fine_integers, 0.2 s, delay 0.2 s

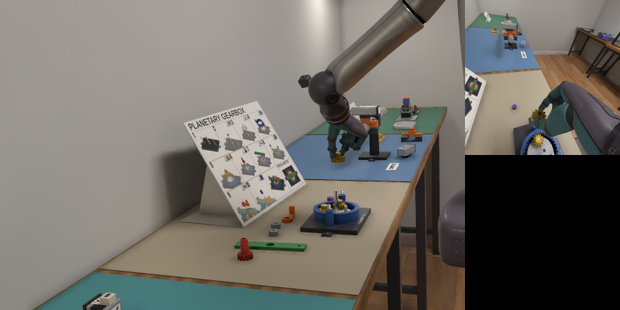R 472 -210 164, 39 -22 -90, -45 -89 2, 6, tips 15 33 125, 15 61 125, 7 45 63, -10 43 56, -22 42 51. Camera -91 1127 467, 54 -82 -20, -84 -53 -8
47233,-20997,16443,28645,-6698,6661,551,1503,3255,12462,1540,6108,12544,674,4504,6332,-1015,4289,5649,-2201,4209,5105

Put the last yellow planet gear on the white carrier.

42947,-14351,14052,28986,-5823,6625,0,1603,4104,12243,1629,5316,12326,667,4450,6389,-1027,4297,5655,-2164,4216,5080
